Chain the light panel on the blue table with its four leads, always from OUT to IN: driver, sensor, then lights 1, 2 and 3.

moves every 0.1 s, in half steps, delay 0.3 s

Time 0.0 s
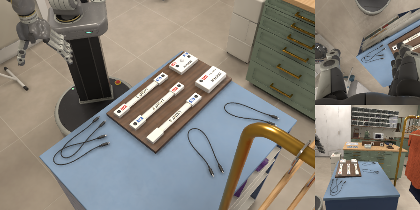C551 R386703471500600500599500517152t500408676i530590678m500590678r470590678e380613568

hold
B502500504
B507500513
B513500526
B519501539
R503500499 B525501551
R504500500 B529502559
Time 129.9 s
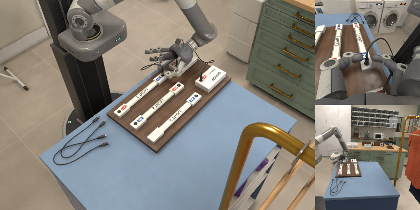C551 R495765512422538450447502585022t500476658i530624657m500521660r470623659e492658543

R510414511500504500500
R495408511501508498500
R474416515501516498500
R453430523503528499500
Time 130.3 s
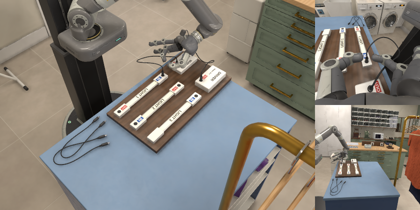C551 R501754516422539450447502585021t500477658i530624657m500521660r470623659e489653547

R434448532503540497500
R420464540504550495500
R410472542503556493500
R407474545503558493500
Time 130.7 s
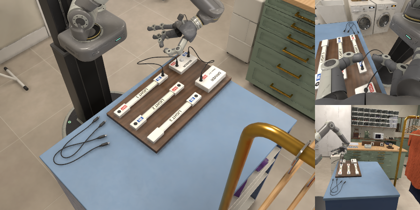C551 R496736520418541461458502591021t500477658i530624657m500521660r470623659e479641548

R407476543503556493500
R410478537501556492500
R418484519501558492500
R426492494500558489500
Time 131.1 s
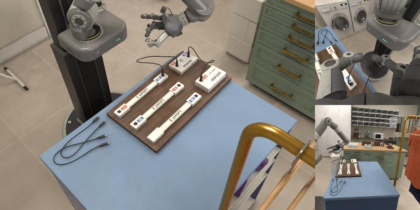C551 R477729530412547496496500600021t500477658i530624657m500521660r470623659e465630542

R439502460499558491500
R449510437499558491500
R459516419497556492500
R463516410494554493500
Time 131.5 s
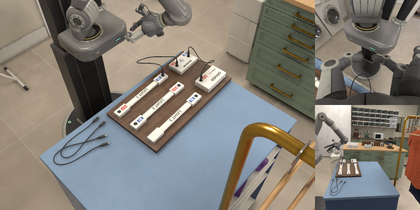C551 R459725534422553532537499593021t500477658i530624657m500521660r470623659e447620538

R463518408494554493500
R462518407492554492500
R461518409492554494500e494510454
R462518412492554494500e497514451
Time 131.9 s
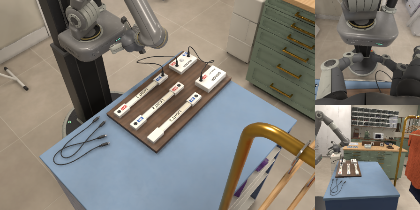C551 R450728518446558561573497568021t500477658i530624657m500521660r470623659e440619529

R464520411489554495500
R463520410489554495500
R462518412490554498500
R464518412490554498500
